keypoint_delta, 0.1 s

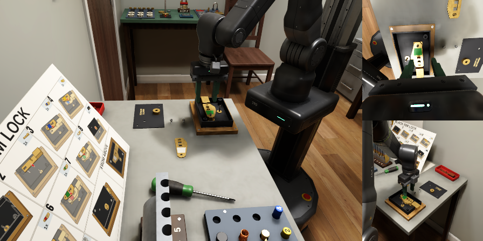R 97 403 698, 0 100 0, -99 0 -14, 45. Base. Camera 489, 2 58 81, 100 -3 0

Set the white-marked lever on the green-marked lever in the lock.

R472499457500500500500500500
